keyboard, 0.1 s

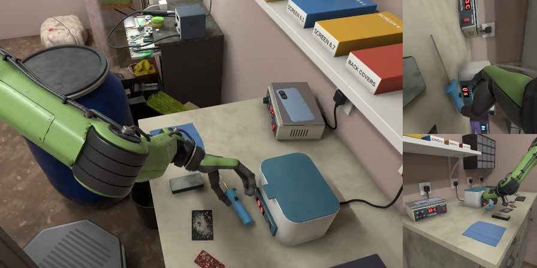R 90 680 444, 43 67 -60, 88 -15 45, 42, tips 15 18 124, 21 75 126, 4 75 125, -12 77 122. Camera 728, 0 71 70, 100 0 0

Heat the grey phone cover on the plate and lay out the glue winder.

> f5 i1 j1
